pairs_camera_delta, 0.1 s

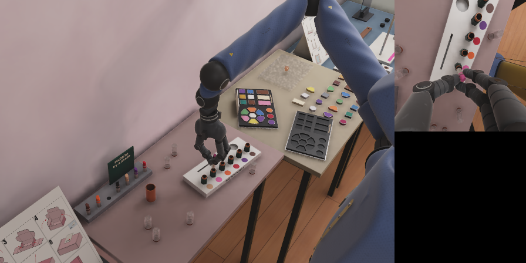R 55 96 1547, 8 79 61, 88 23 -41, 0, tips 0 -11 175, 15 14 179, -15 0 173. Camera 1211, 4 -75 -66

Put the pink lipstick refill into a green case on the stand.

position x=+0 y=+4 z=+2 rotation rx=+0.4 ry=+0.9 rz=-1.0 thumb thumb_x=+0 thumb_y=+20 thumb_z=-10 index index_x=+0 index_y=-26 index_z=-13 middle middle_x=+0 middle_y=-7 middle_z=-4
